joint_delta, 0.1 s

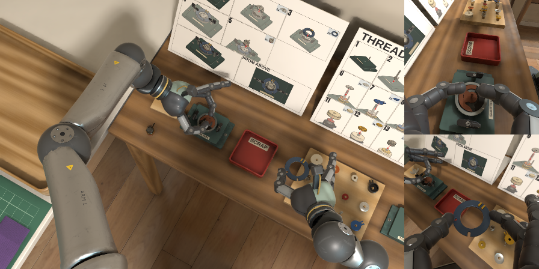R joints 8 0 -22 126 -59 -77 144, 506 44 165, 64 43 -64, 56 -83 1, 51, tips 0 -35 145, 23 83 143, 0 34 147, -23 81 144. L joints 68 49 -89 53 -63 55 96, 577 291 58, 1 -84 -54, -100 0 -1, 15, tips 0 17 129, 23 -103 129, 0 -15 130, -23 -103 129. Torso joints 745. Camera 158 119 1271, 29 14 -95, 40 -91 -1

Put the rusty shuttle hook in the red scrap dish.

R488479522503477489494485t500511498i500497501m500483497r500500500 L496496498493505501498500t500500500i500500500m500500500r500500500 T501
